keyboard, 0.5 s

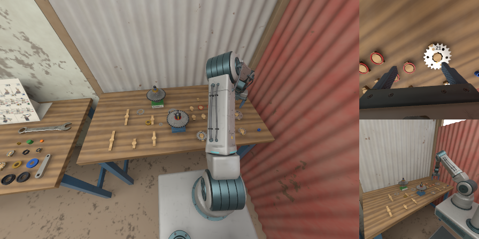R 356 635 623, -1 100 0, 94 1 -33, 101. Base. Head -7 52. Camera 730, 0 79 61, 100 0 0

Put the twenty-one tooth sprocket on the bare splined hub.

> d47 f45 s25 e5
